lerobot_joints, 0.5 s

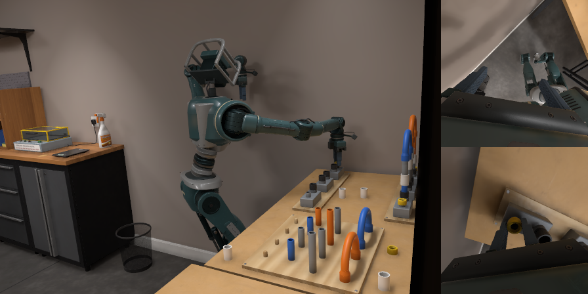R joints 76 12 -72 40 -111 89 41, 625 -160 65, -1 -1 -100, -25 -97 1, 29. L joints 0 132 34 114 141 -96 25, 302 269 412, 0 -1 -100, -27 -96 1, 110. Torso joints 394. Base. Camera -539 -1703 585, 32 92 -21, 94 -34 -8
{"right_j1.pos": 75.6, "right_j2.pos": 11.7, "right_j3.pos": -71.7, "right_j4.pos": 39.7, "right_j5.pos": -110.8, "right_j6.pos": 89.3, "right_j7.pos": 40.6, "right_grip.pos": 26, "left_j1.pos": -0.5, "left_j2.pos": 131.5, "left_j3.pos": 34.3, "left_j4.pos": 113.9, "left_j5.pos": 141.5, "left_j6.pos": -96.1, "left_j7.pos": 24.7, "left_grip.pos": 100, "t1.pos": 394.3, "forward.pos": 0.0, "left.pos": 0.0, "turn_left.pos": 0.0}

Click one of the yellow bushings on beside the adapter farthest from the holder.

{"right_j1.pos": 74.4, "right_j2.pos": 9.6, "right_j3.pos": -72.1, "right_j4.pos": 35.1, "right_j5.pos": -111.1, "right_j6.pos": 86.6, "right_j7.pos": 38.4, "right_grip.pos": 0, "left_j1.pos": -1.2, "left_j2.pos": 131.9, "left_j3.pos": 34.3, "left_j4.pos": 113.4, "left_j5.pos": 141.4, "left_j6.pos": -95.9, "left_j7.pos": 24.4, "left_grip.pos": 100, "t1.pos": 393.9, "forward.pos": 0.0, "left.pos": -0.1, "turn_left.pos": 0.0}
